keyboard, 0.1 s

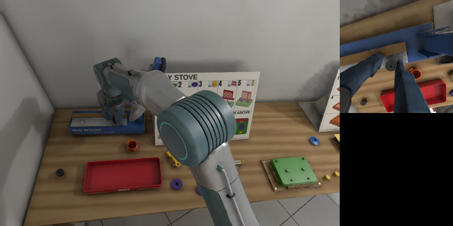R -144 667 480, 0 100 0, 90 0 -43, 34. Base. Camera 752, 7 78 63, 100 -9 0

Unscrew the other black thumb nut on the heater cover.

> s1 z5
